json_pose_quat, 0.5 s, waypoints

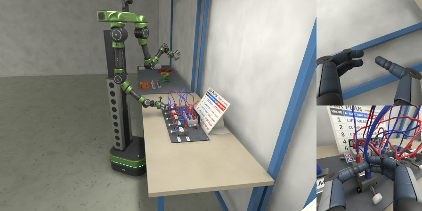R 524 -125 94, 99 -5 -10, -4 -99 15, 0, tips 0 -10 129, 12 7 131, -12 8 131. L 409 609 462, 97 -18 -16, -8 41 -91, 23, tips 0 21 130, 12 -20 130, -12 -20 131. Base. Camera 956 -1629 804, -32 86 -40, 94 35 0
{"right": {"position": [0.524, -0.125, 0.094], "rotation": [0.068, 0.741, 0.035, 0.668], "gripper": 0.000, "thumb": [0.000, -0.010, 0.129], "index": [0.012, 0.007, 0.131], "middle": [-0.012, 0.008, 0.131]}, "left": {"position": [0.409, 0.609, 0.462], "rotation": [0.503, -0.359, 0.673, -0.406], "gripper": 0.023, "thumb": [0.000, 0.021, 0.130], "index": [0.012, -0.020, 0.130], "middle": [-0.012, -0.020, 0.131]}, "base": [0.000, 0.000, 0.000]}

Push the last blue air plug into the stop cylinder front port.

{"right": {"position": [0.523, -0.124, 0.098], "rotation": [0.067, 0.739, 0.035, 0.670], "thumb": [0.000, 0.002, 0.120], "index": [0.012, -0.005, 0.124], "middle": [-0.012, -0.003, 0.124]}, "left": {"position": [0.407, 0.609, 0.462], "rotation": [0.504, -0.359, 0.673, -0.406], "gripper": 0.024, "thumb": [0.000, 0.022, 0.129]}}
